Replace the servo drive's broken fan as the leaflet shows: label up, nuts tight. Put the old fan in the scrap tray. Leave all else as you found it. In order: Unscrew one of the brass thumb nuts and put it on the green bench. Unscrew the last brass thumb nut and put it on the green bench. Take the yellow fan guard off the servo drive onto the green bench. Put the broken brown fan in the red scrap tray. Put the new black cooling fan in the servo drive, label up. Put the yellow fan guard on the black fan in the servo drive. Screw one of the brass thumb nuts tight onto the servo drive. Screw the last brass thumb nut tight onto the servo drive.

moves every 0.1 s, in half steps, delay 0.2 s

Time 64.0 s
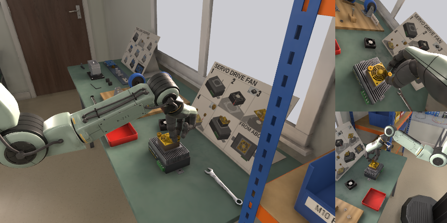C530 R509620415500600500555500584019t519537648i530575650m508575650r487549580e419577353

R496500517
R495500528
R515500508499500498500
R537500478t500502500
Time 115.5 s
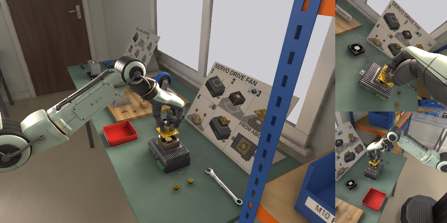C530 R497610417500600500589500546005t520543649i530567650m508568650r487551568e406581352

R408518495t500511496m500493497
R408524495
R414530495
R428548496t500511497
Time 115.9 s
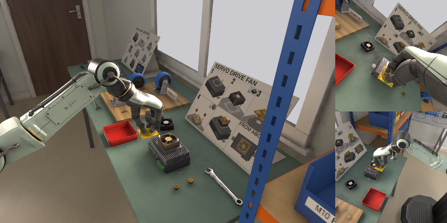C530 R479612416500600500589500546005t520543649i530566650m508568650r487551568e396583346

R448564498
R472568498
R489568499t499510498i499496499m500494498
R497560500t500511497
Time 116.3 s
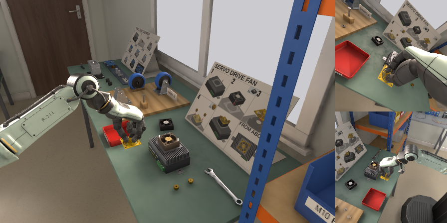C530 R465626416500600499589500546005t520543649i530566650m508568650r487551568e384583334

R500550500m500493497
R500540500i499495498
R500532500
R500522500
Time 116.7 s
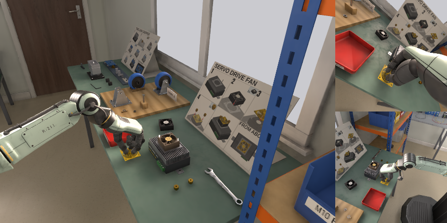C530 R465637416500600499589501546005t520543649i531566650m508568651r487551568e383583333

R502514499
hold
hold
hold
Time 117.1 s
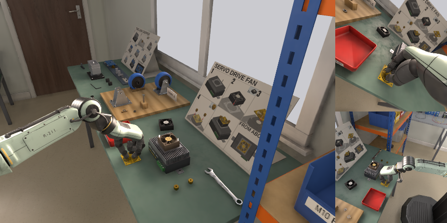C530 R465641416500600500589501546005t520543649i531566650m508568651r487551568e383583333

R498502501t500506498i500498499m500496498
Rt501500500i500500501m500499500
Rt500499500i500501500m500501500
hold
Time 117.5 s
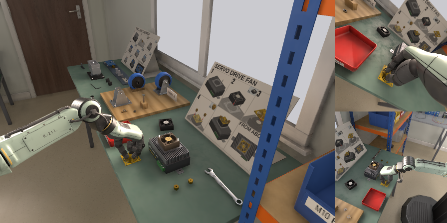C530 R465641416500600500589500546006t520542649i531566650m509568651r487551568e383583333

Rt499499500i500501499m500501500
Ri500501500m500502500
Rt500495500i500506500m500506500r500500501
R502498499t500493499i500510500m500510499r500498505
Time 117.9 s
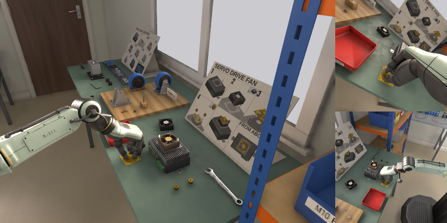C530 R465641416500600500589500546009t520540649i531568650m509570651r487551568e383583333

R500482500t500491499i500512500m500510499r500497508
R500462500t500490499i500511500m500510499r500497508
R500442500t500490500i500510500m500509500r500499506
R503424500t500489500i500511500m500510500r500500504
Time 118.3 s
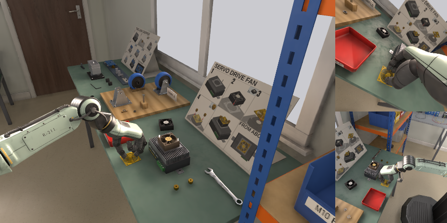C530 R465638416500600500589500546027t519533649i531579650m509580650r487549574e383583333

R514414501t500489500i500511500m500510500
R532414504t500489500i500511500m500511500
R559432504t500489500i500511500m500511500r500500501
R585456506t500489500i500511500m500511500
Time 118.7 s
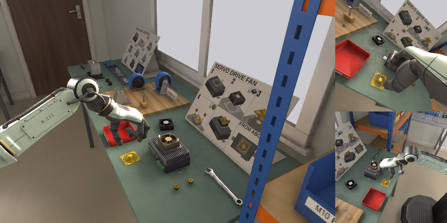C530 R467621416500600500589500546053t519520648i531592650m509592650r487548579e384583335

R596472507
R599480507
R597490505
R589506505
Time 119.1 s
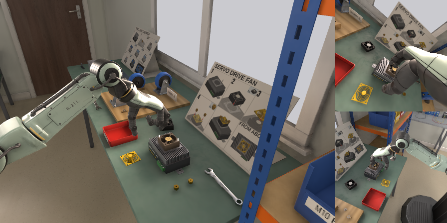C530 R485612417499600500589501547076t519508649i531604650m509604650r487548580e396582346

R556532504
R523556502
R503556500
R497544500
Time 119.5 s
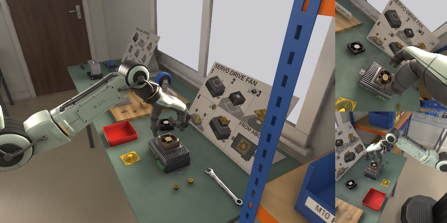C530 R501618418499600499588502547077t519508648i531604650m509605650r487548580e408580353

R497530500
R497520500
hold
hold
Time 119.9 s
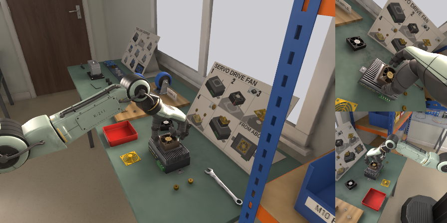C530 R501625418499600500589501547077t519508648i531604650m509605650r487548580e407580352

R500500500
hold
Rt500504500i500498500m500498500
Rt500507500i500494500m500495500
Rt500507500
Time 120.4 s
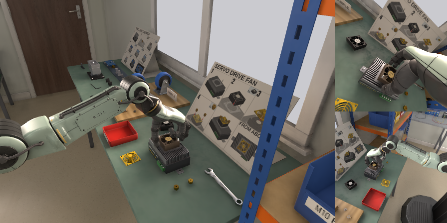C530 R501626418500600500589500546077t519508648i531604650m509604650r487548580e407581352

Rt500505500i500495500m500495500
Rt500504500i500495500m500495500
Rt500504500i500495500m500495500
Rt500504500i500495500m500495500
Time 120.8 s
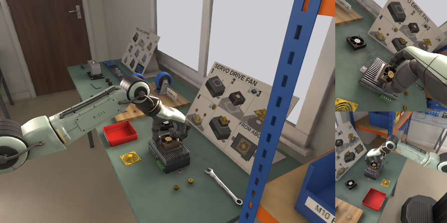C530 R501626418500600500589500546065t519514648i531598650m509600650r487548580e407581352

Rt500499500i500495500m500495500
Rt500498500i500495500m500495500
Rt501500500i499500500m500499500
Rt501508500i499499500m500499500r500500499
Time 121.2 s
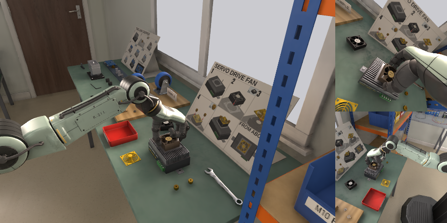C530 R501626418500600500589500546058t519516649i531593650m509594650r487548580e406581352

Rt501515499i499497500m499497499r500500496
Rt501518498i500493499m499494498
Rt500516498i500492499r500500496
Rt500516498i500490499m500491498r500500497
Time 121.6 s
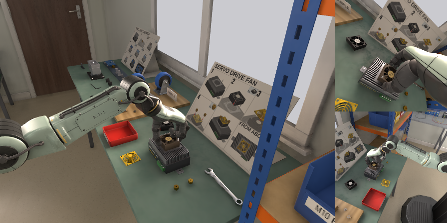C530 R501626418500600500589500546056t520517649i530592650m508592650r487548577e406581352

Rr500500497
Rt501516498r500500497
R500498500m500492498r500501497
R500484500
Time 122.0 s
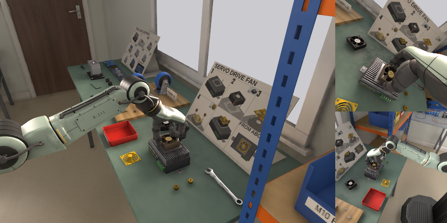C530 R501626418500600500589500546055t519518649i531591650m508592650r487548574e407581352

R500468500r500501497
R500450500
R495440504500498500500
R472444519500488500500r500501498
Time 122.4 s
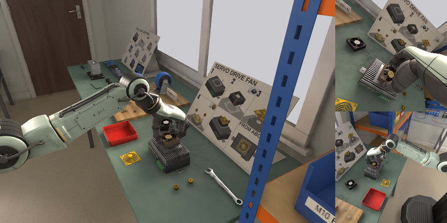C530 R501621418500600500589500546055t519518649i531591650m509592650r487549570e407580352

R445458534500476500500
R427480545500468500500
R419498550498464501500r500502499
R416506549500464503500
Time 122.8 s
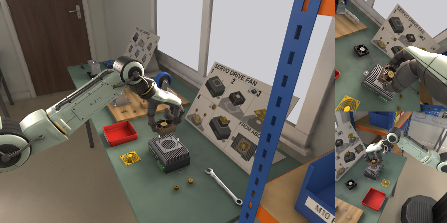C530 R495611422500600500584500554055t519518649i531591650m509592650r487550568e406581353

R416506552501464502500
R416508552501464502500
R417506551501464502500
R416506549501464502500
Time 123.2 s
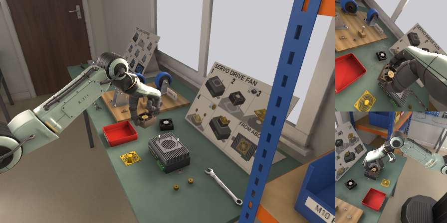C530 R474611435501600500563500577055t519518649i531591650m509592650r487552567e400582351

R417510551501464502500
R427524545500468503500
R439540537500474503500
R460552524501482502500
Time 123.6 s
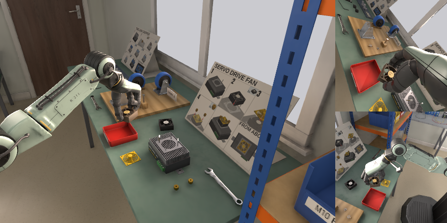C530 R458612444501600500543500590055t519518649i531591650m509592650r487552567e398582351

R481556511501490502500
R493550504
R497540500
R500526500
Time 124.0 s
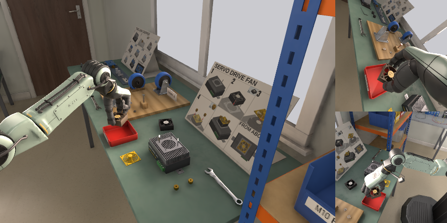C530 R449623450500600499530501595055t519518649i531591650m509592650r487552567e397582351

R500516500
hold
hold
R502500499
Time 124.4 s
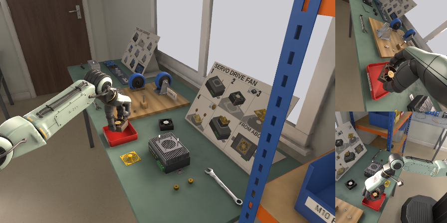C530 R449629450500600500529501596055t519518649i531591650m509592650r487552567e396582350

hold
Rt502517498i498491499
hold
R500510500
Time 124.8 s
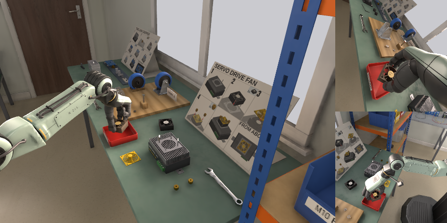C530 R449630450500600500530500596055t519518649i531591650m509592650r487552567e396582350

R501528502
R504538502
R504538502
R503532500
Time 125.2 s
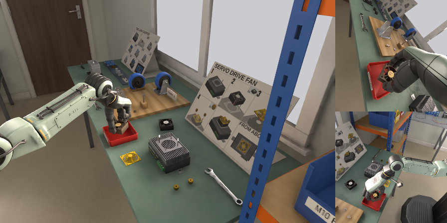C530 R449633450500600500530501596055t520518649i530592650m508592650r487552567e396582350

R500518500502500499500
R500508500
hold
hold
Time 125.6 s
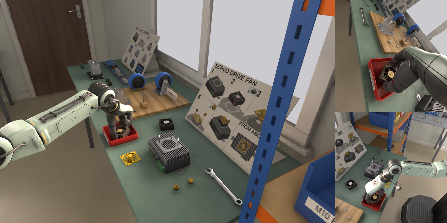C530 R450639451500600500530500596055t520518649i530592650m508592650r487552567e396582350

hold
R500500500t500508499i500495499m500496499
R500502500t500499500i500499500m500499500
Ri500501500m500501500
hold
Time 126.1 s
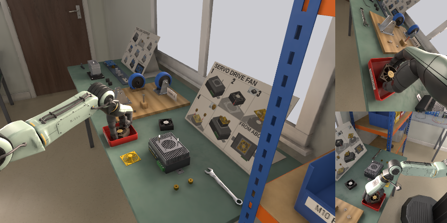C530 R450640451500600500530500596055t520517649i530592650m508592650r487552567e396582350

Rt501500500i500502500m500502500
Rt500499500
Rt500496500i500505500m500505500r500500501
R500496500t500492500i500509500m500508500r500498505
R500482500t500492500i500510500m500510500r500496508
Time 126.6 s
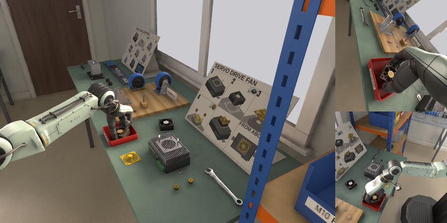C530 R450640451500600500530500596061t520514649i530595650m509595650r487552567e396582350

R500462500t500495500r500497508
R500440500t500499500r500499507
R502424499r500500505
R507410502500504500500
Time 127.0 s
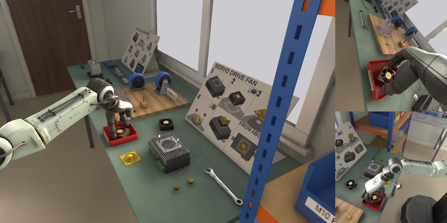C530 R450634451500600500530500596078t520507649i530604650m509604650r487549575e396582350

R517406507498510501500
R530426513498520501500r500500501
R547452520498530501500
R554476522498534501500
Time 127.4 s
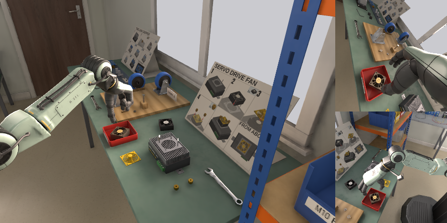C530 R452615451500600501535499594078t520508649i530604650m509605650r487549579e398582353

R557490522500534500500
R555498521500534500500
R555500521500536497500
R555500521500536497500
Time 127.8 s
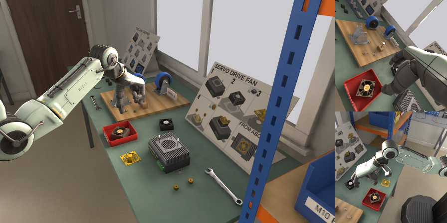C530 R464610456499600500558500582077t520508649i530604650m509605650r487549580e403580360

R552500521500534497500
R552500521499534498500
R555500521500536500500
R555500521502536499500
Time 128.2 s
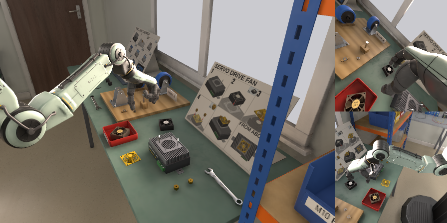C530 R476610461500600500578500563077t520508649i530604650m509605650r487549580e408577368

R554500522500534497500
R554500522499534498500
R552504521499534498500
R548526519500532497500
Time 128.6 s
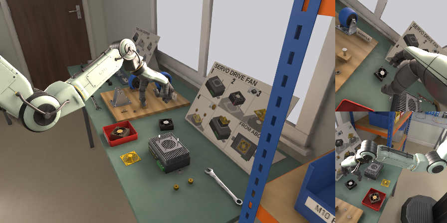C530 R490611466499600500593501537077t520508649i530604650m509605650r487549580e417570381

R541552517500528497500
R525566510502518499500
R510568505
R503558500
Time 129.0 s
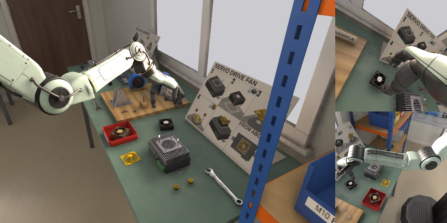C530 R499620469499600500599501517077t520508649i530604650m509605650r487549580e422564388

R499544498
R497530500499500498500
R498520501
hold
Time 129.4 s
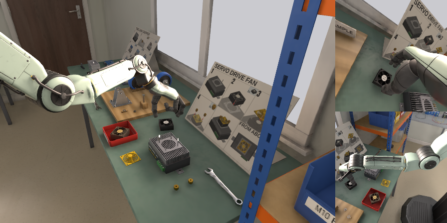C530 R499630469500600500599500516077t520508649i530604650m509605650r487549580e422564389

R499502498
hold
hold
R500510500
